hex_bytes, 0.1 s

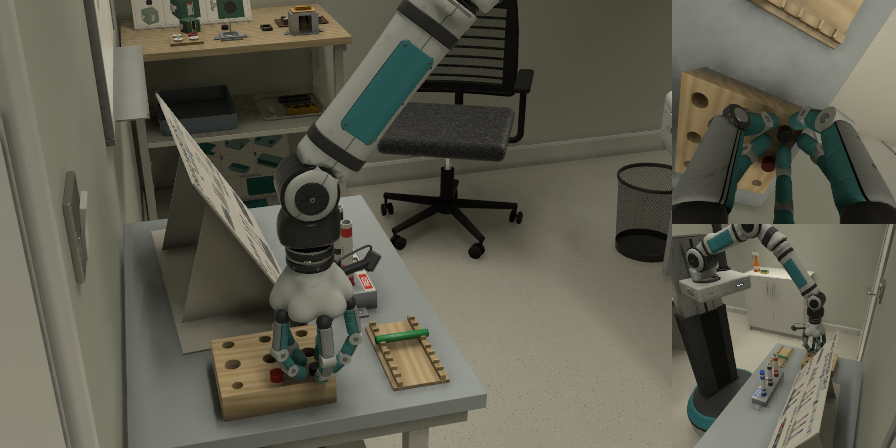R -47 659 932, 0 100 0, -29 0 -96, 30, tips 0 -23 146, 22 -7 146, 14 18 146, -14 18 146, -22 -7 146. Base. Camera 714, -1 44 90, 100 3 0

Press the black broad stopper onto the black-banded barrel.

800800800800800800D608008278007DA8138047E47E07FC81A7E87FC82C811802800800800
